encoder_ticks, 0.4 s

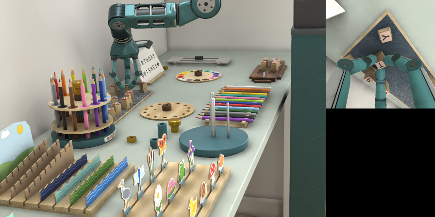R joints -16 14 77 -40 -91 -91, 464 34 42, 0 0 -100, -27 96 0, 17, tips 0 -17 153, 13 8 152, -15 9 153. Torso joints 812. Base. Camera -179 1640 515, 30 -90 -31, -95 -29 -6
1871,2208,2924,1595,1015,1015,17,0,-17,153,13,8,152,-15,9,153,812,0,0,2048

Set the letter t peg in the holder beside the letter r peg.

1871,2204,2983,1594,972,979,2,0,-10,150,9,5,150,-7,3,149,812,0,0,2048
